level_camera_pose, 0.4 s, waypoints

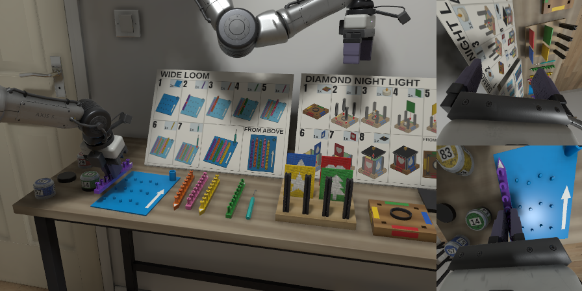R -277 437 957, 11 92 37, 95 0 -30, 10. L 355 170 1050, 2 100 -9, -56 -6 -83, 94. Base. Camera 1300, 0 36 93, 100 1 0
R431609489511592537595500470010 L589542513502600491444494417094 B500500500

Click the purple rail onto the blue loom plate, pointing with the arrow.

R431615489512592537595499470000
